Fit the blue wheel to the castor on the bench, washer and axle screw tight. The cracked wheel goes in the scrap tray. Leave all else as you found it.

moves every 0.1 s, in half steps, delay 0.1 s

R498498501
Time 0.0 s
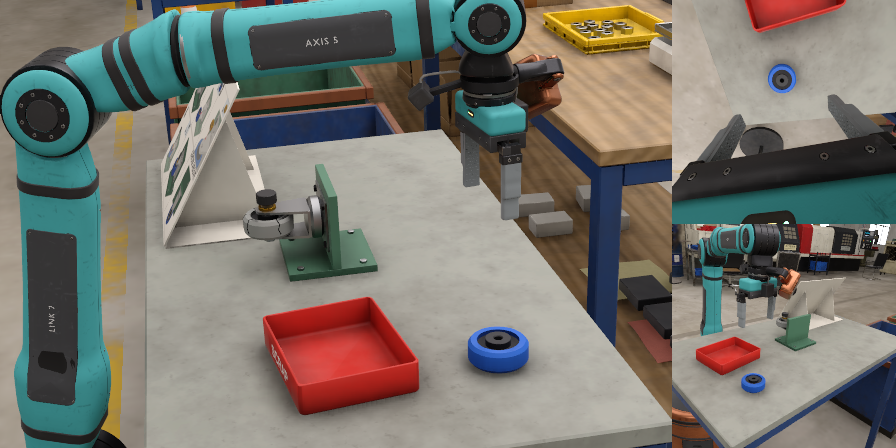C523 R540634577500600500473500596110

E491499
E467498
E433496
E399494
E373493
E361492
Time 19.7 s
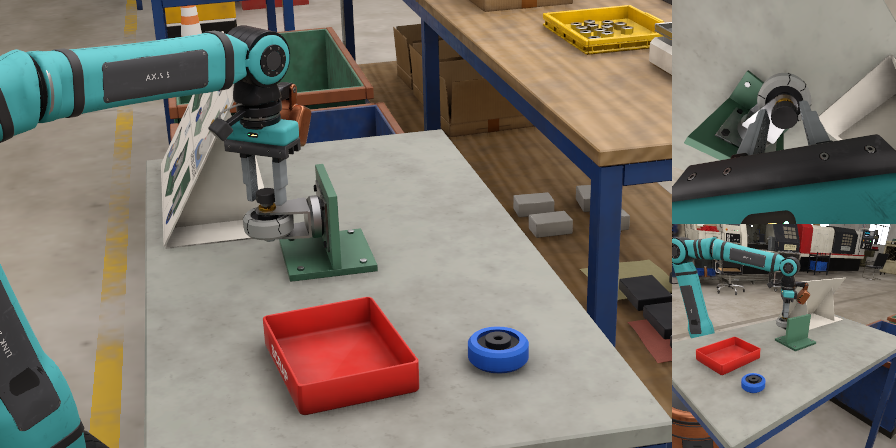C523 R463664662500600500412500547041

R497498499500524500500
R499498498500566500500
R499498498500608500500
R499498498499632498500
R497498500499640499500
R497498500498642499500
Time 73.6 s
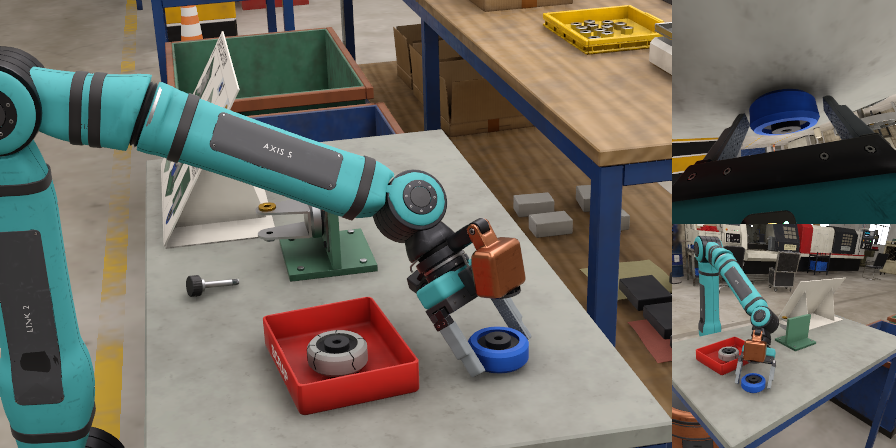C523 R544689574547577457567500574098

R499498501500500500460
R499498501500500500460
R499498501500500500490
R497498500500500500490
R497498500500500500490
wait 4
R499474501
R494450503
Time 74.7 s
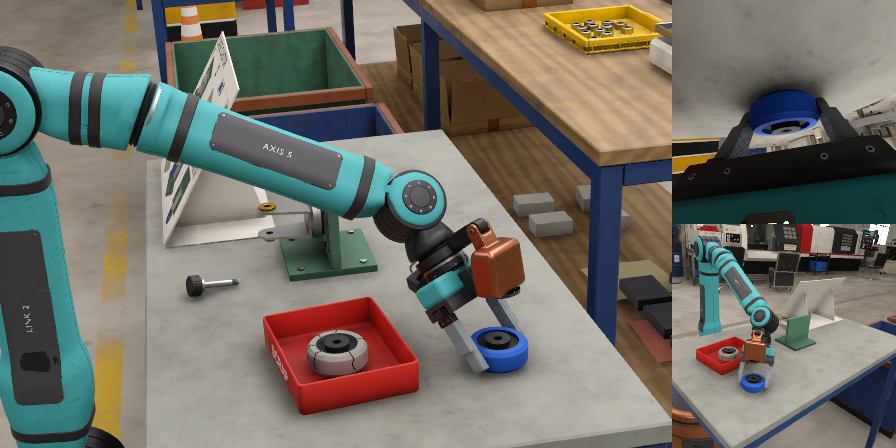C523 R544689574547577457567500574079

R479430516500494500500
R458424534500490500500
R429434556499482499500
R406444575500476497500
R389458582502474499500
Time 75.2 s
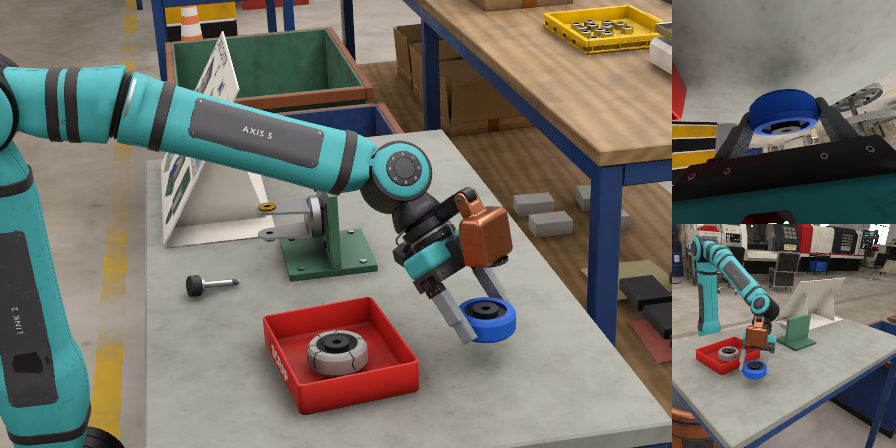C523 R537677580550577459563500578079

R380466583502472499500
R376472581501472502500
R373476580501472502500
R371482576501472502500
R368486576501472502500
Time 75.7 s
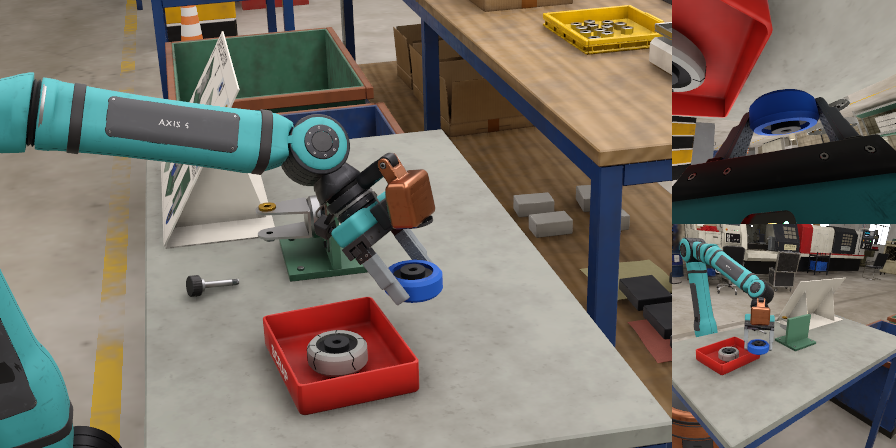C523 R513670596557576470547500588079

R369490573500472500500
R370494575501472502500
R369498576503472501500
R371500578503472501500
R379502575503474501500
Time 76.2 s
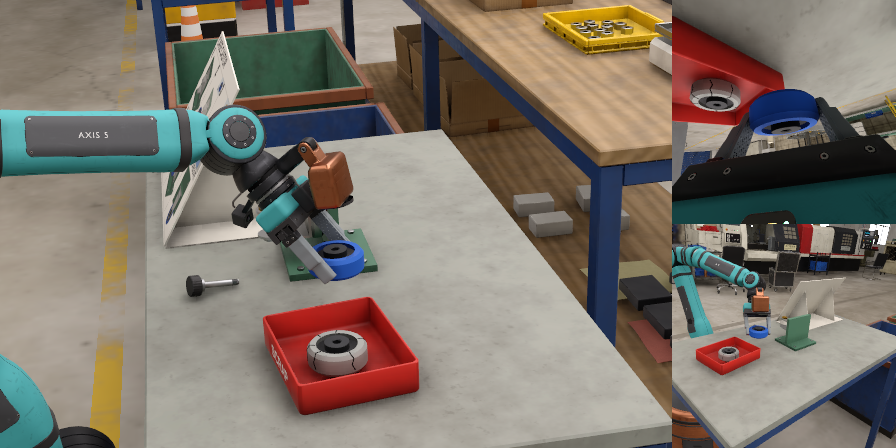C523 R486669612562576481529500596079

R388504574501476502500
R400506572500476502500
R409506571500478502500
R417508572502478502500
R422508574502478502500
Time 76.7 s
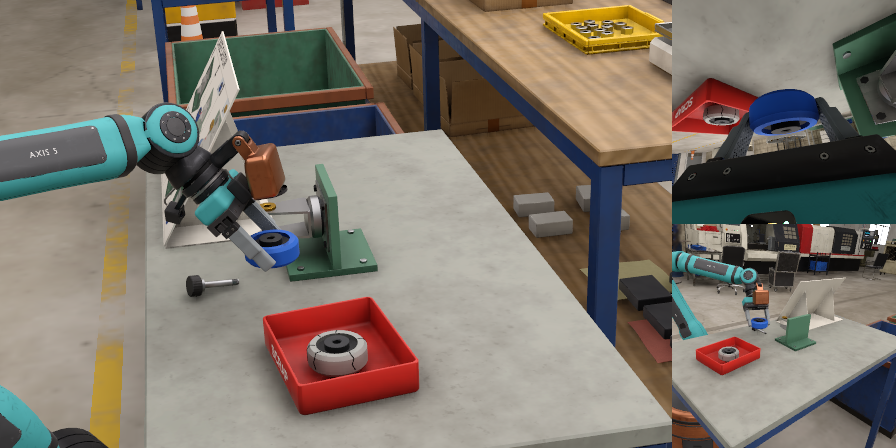C523 R465670626564576491513500599079

R427508577502478502500
R429508581500478502500
R433510592500478502500
R437510604500476502500
R446512608500476502500
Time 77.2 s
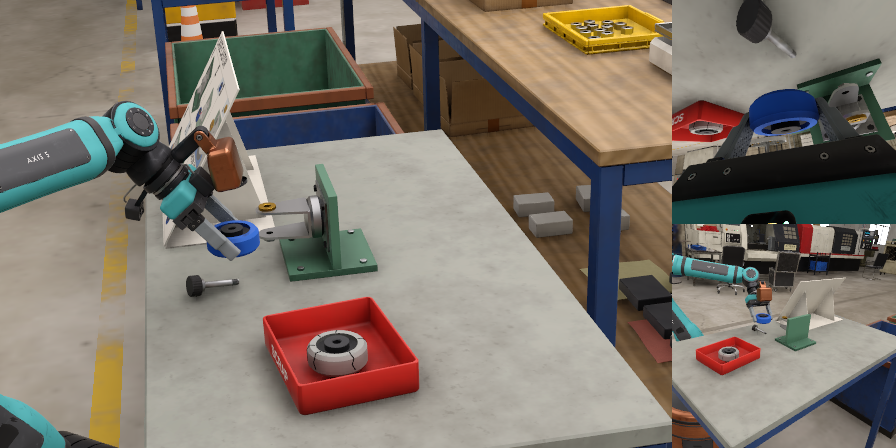C523 R449672644565576502496500600079

R462512603500478502500
R486514583500482502500
R514512558
R528510532
R524504514
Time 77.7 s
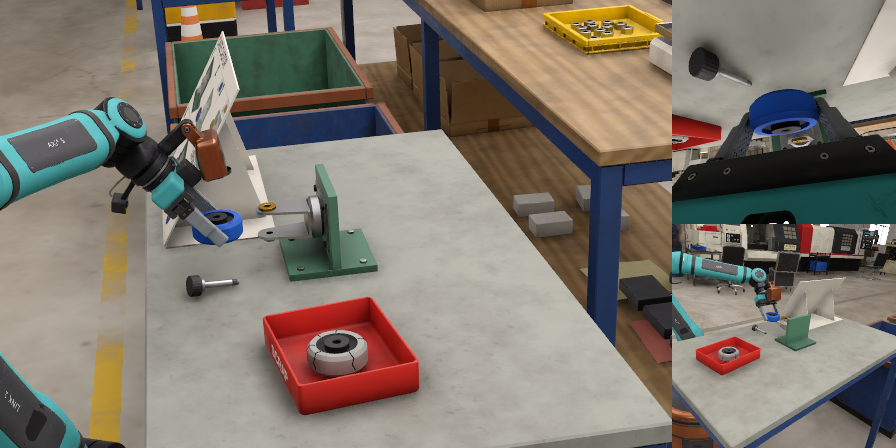C523 R446674659563577509486500599079

hold
hold
hold
R514498504
R527498506
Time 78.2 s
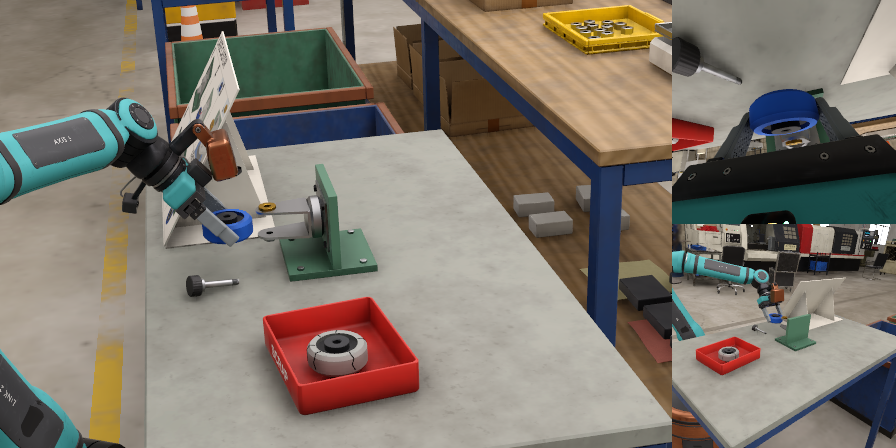C523 R449675660563577510485500599079

R541500510
R543500509500500498500
R545500509
R544498507
R541496508
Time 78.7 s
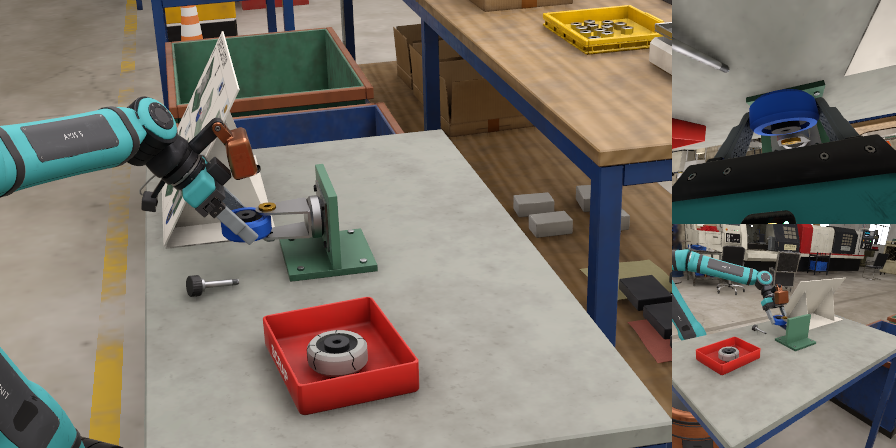C523 R458675661563577510485500599079

R540498506
R534498505
R526498504
R516498502
hold
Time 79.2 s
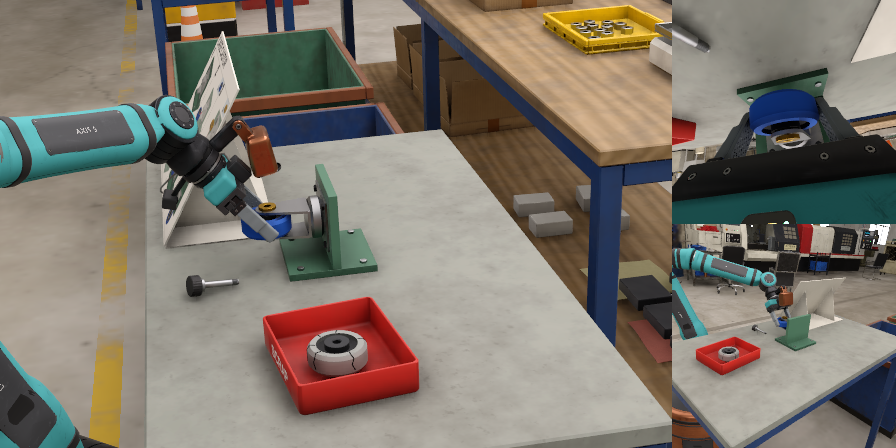C523 R465675662564577510485500599079

hold
hold
R498498500500500500519
hold
hold
hold
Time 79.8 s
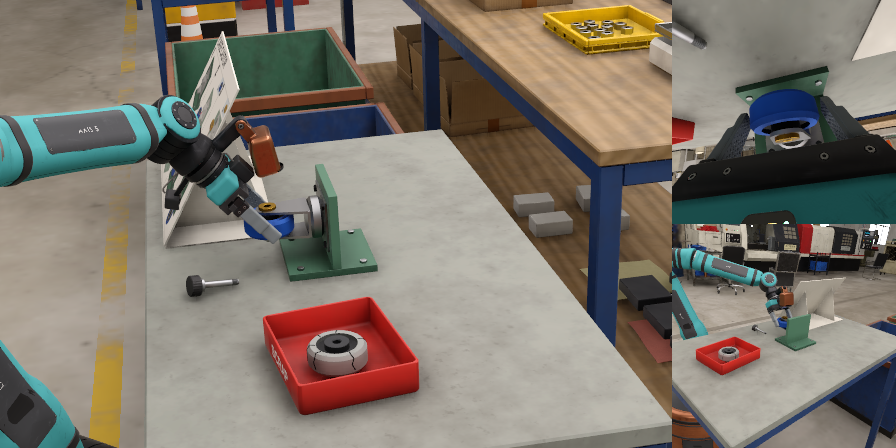C523 R465675662564577510485500599098

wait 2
R476494496
R453490493
R423484485500496500500
R409484472500492502464
R405494449499482506500
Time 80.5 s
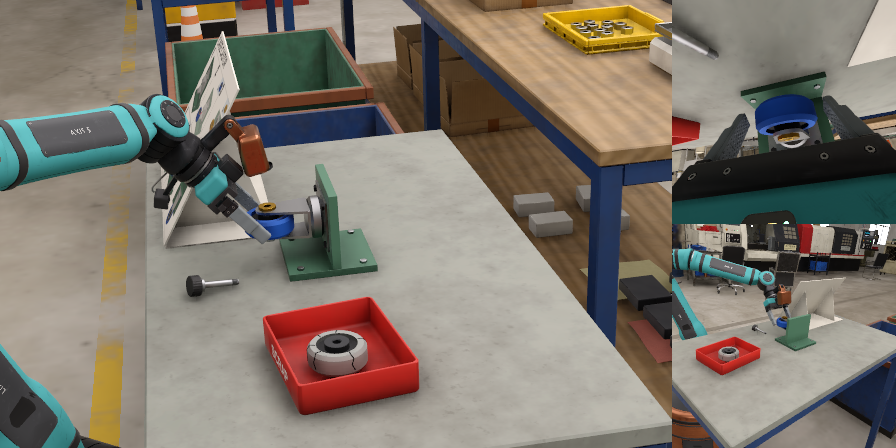C523 R457674661564576510484500599097

R411508426498472510500
R420520408496464511500
R428526401495460511500
R441524414497464510500
R454520433497470508500
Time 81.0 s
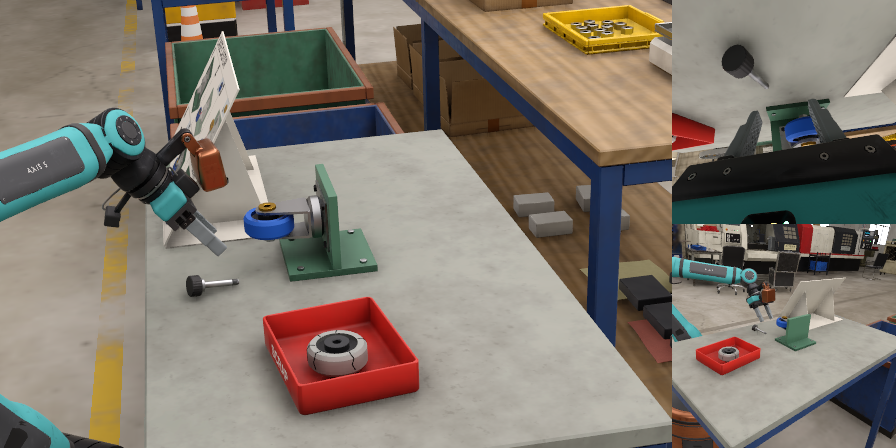C523 R441676645556580521464501593062

R471512460
R486506483498490504500
hold
hold
hold
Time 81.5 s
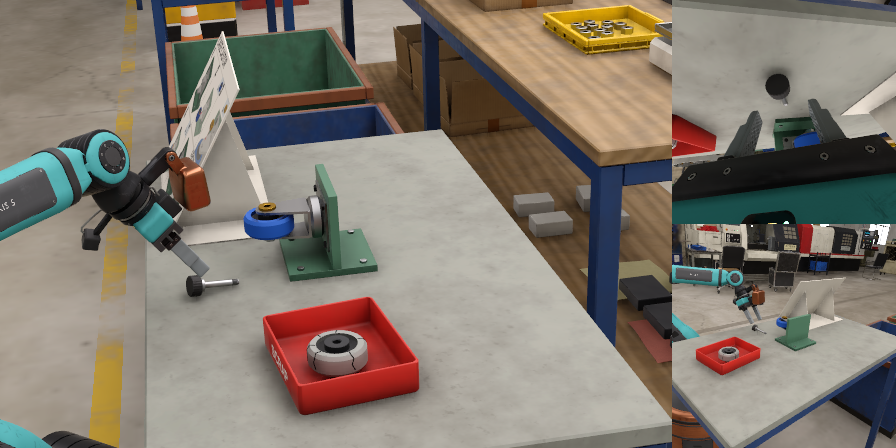C523 R436678638551582526454500589062

R500500500
hold
R500508500500502500492
R500524500
R501540498
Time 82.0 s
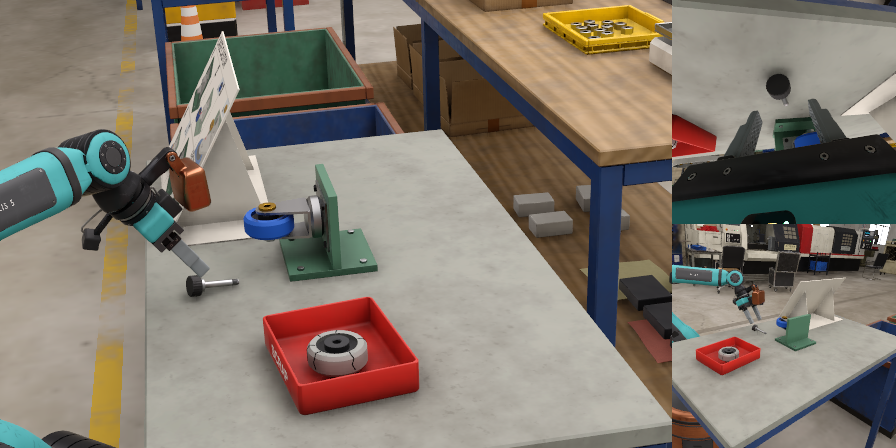C523 R436679638551582526454500589054

R501550498500502500500
R500548500
R499538502
R499526502
hold
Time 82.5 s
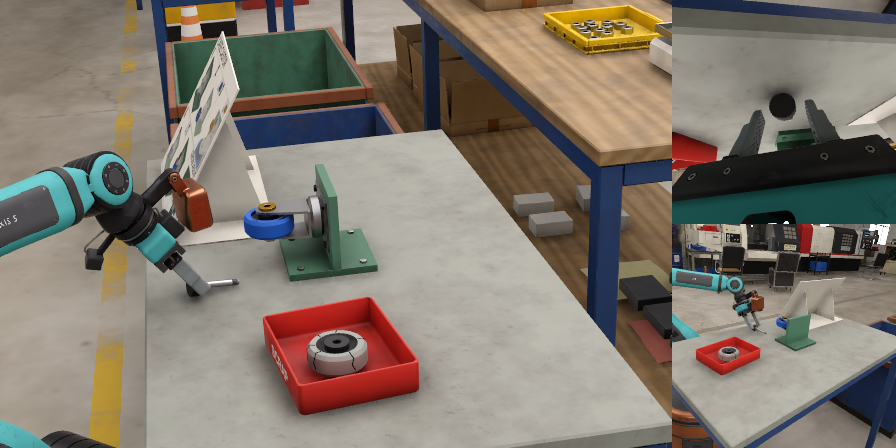C523 R436688637551582526455500589054

hold
hold
R501500503500500500460
R501500503500500500460
R501500503500500500460
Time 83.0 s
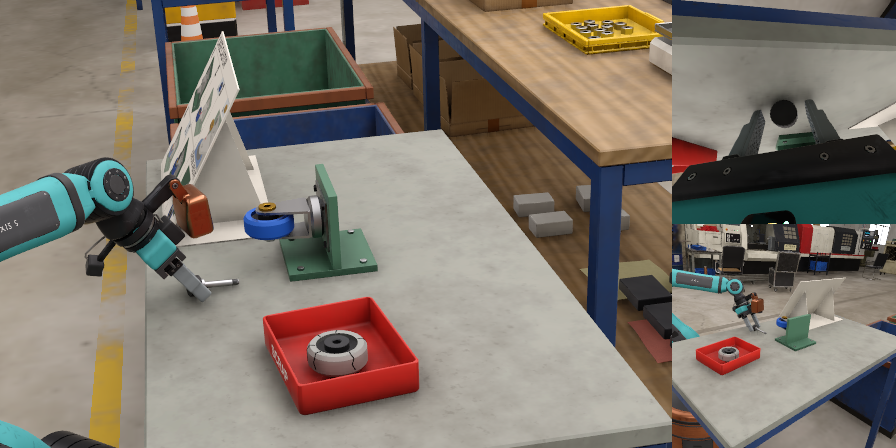C523 R436689637551582526455500589035

R501500503500500500490
R501500503500500500490
R501500503500500500490
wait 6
R503500504
R503502504
hold
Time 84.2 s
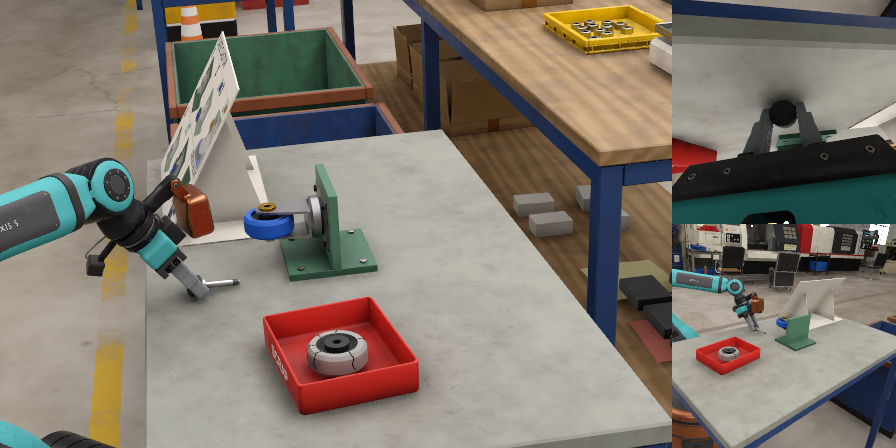C523 R436689638551582526455499589031

hold
R501480503
R501458503502502501500
R505432507513514506500
R511420514527530513500
R518414522547552522500
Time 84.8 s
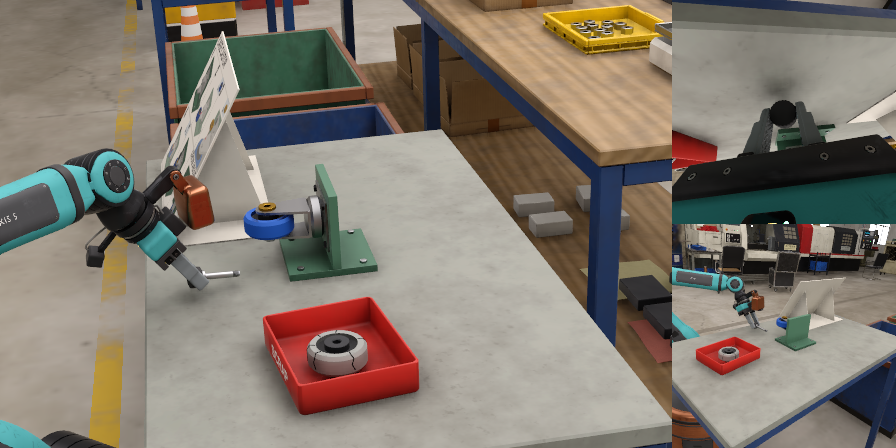C523 R437682638550582527459496591031

R525410528563568531500
R531410532574578536500
R533410534579584538500
R537418536576586542500
R538424536574586545500
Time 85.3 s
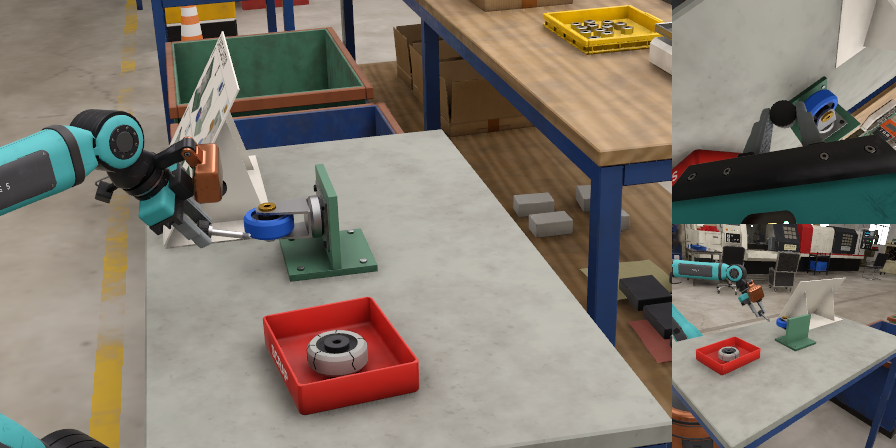C523 R442665644548578540511450586031

R541434538570586550500
R541442539569586556500
R541452542567584561500
R542458543566584564500
R544466544564582566500
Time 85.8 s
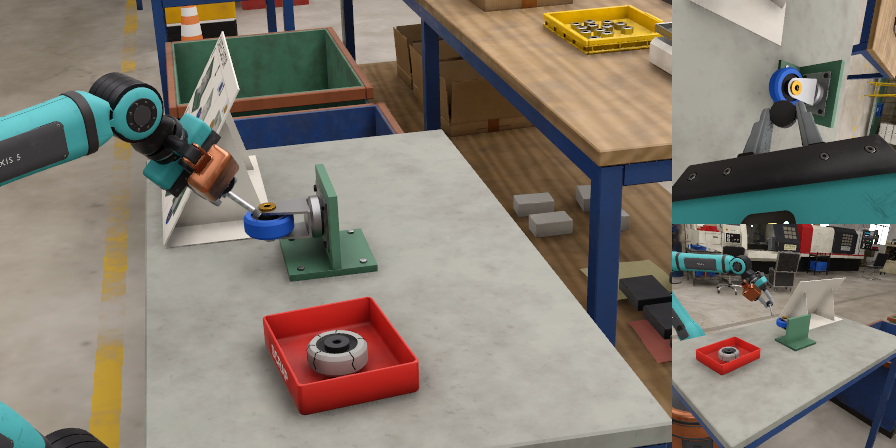C523 R450652651547574549571436529031

R543470546561580569500
R544474546560578571500
R544476545560574569500
R541486538550562558500
R534494528537546544500
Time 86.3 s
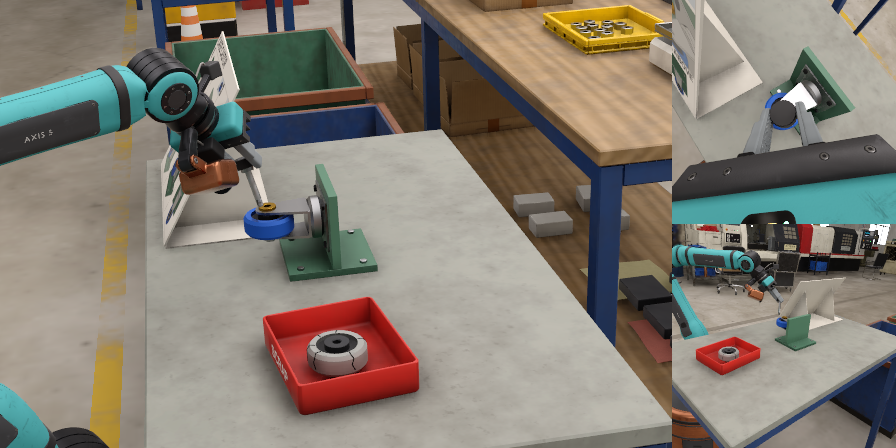C523 R459647660540572556590480461031

R527508518521528525500
R521514509
R514514503
hold
hold
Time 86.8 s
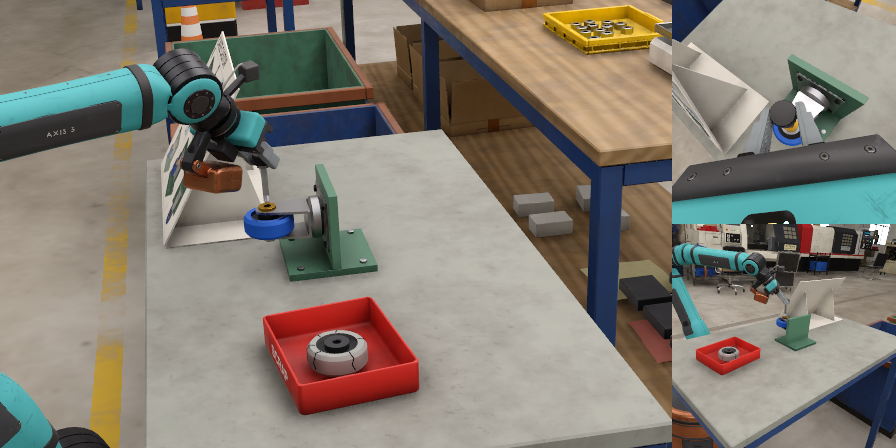C523 R464648663538571559584500446031

hold
R498498501
hold
R498502501
R496508500
R496514500
